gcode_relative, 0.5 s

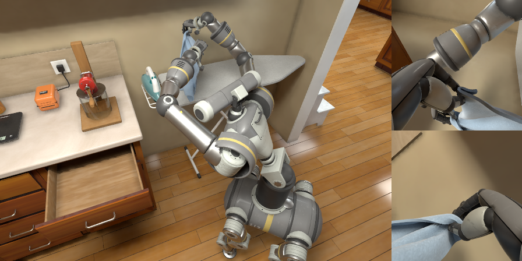R 765 -528 1170, 35 -29 -89, 92 -8 39, 0, tips 13 36 103, 18 48 106, 3 45 105, -10 41 102, -23 42 92. L 603 -376 1163, 39 -71 -58, 40 70 -59, 0, tips 10 -32 104, 14 -46 106, 6 -37 53, -9 -36 47, -18 -35 43. Camera 137 764 1768, 28 -65 -71, -92 -40 0

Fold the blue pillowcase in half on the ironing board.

T1 G91 G1 X-30.4 Y-25.1 Z87.3 A-6.9 B-5.1 C4.4 S0.0
T2 G91 G1 X-23.6 Y-14.4 Z75.3 A-7.7 B5.6 C0.8 S0.0
